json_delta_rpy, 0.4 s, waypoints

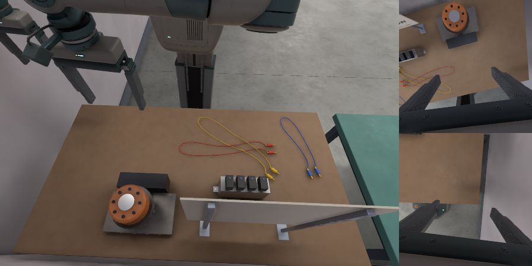R 372 -472 370, 0 0 -100, 0 -100 0, 128. L 559 -93 444, 0 0 -100, 0 -100 0, 128. Base. Camera 846 168 817, -52 -8 -85, -16 99 1

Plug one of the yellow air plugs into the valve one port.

{"right": {"position": {"x": 0.2, "y": -3.0, "z": -1.3}, "rotation": {"roll": 0.0, "pitch": -0.1, "yaw": 0.0}}, "left": {"position": {"x": -2.2, "y": 17.0, "z": -12.2}, "rotation": {"roll": 0.0, "pitch": 0.1, "yaw": 0.0}, "grip": 0.69}, "base": {"forward": 0.0, "left": 0.2, "turn_left": 0.0}}
